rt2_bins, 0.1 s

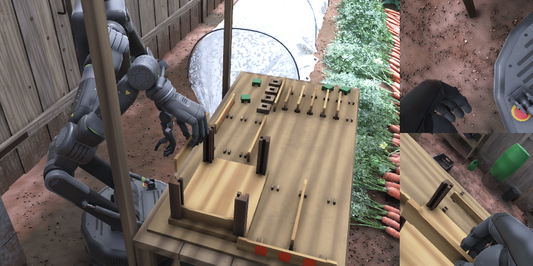R 215 -560 1066, 5 -2 -100, 93 -35 5, 3, tips 16 38 124, 22 57 126, 4 55 125, -13 51 121, -27 52 110. L 170 250 411, -65 5 -76, -76 8 65, 42, tips 15 -18 125, 21 -75 125, 4 -75 125, -12 -76 122, -27 -78 109. Base. Camera 84 -1395 1672, 14 81 -57, 98 -18 -1

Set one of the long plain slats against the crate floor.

0 129 128 127 128 128 128 255 128 128 128 128 128 128 128 128 128 128 128 128 128 128 128 128 128 128 128 128 128 145 128 128 128 128 128 128 128 128 128 128 128 128 128 128 128 128 128 128
